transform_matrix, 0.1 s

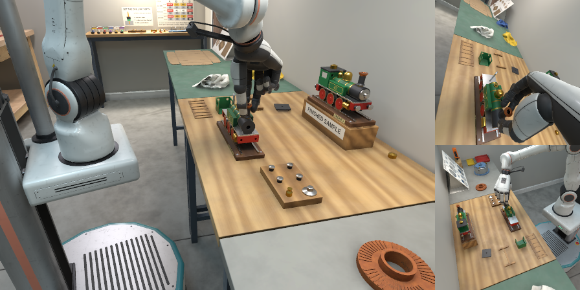R 472 -228 987, 1 -1 -100, 77 64 0, 27, tips 21 42 176, 34 91 178, 9 91 178, -14 58 94, -31 56 84. Base. Camera 89 -829 1260, 39 79 -48, 90 -44 1
matrix: -0.638 0.770 0.009 0.472 0.770 0.638 -0.013 -0.228 -0.016 -0.002 -1.000 0.987; gripper: 0.027; thumb: 0.021 0.042 0.176; index: 0.034 0.091 0.178; middle: 0.009 0.091 0.178; ring: -0.014 0.058 0.094; little: -0.031 0.056 0.084
base: 0.000 0.000 0.000

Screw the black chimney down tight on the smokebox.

matrix: -0.863 0.505 0.002 0.473 0.505 0.863 -0.004 -0.229 -0.003 -0.003 -1.000 0.985; gripper: 0.028; index: 0.034 0.090 0.178; little: -0.030 0.056 0.084
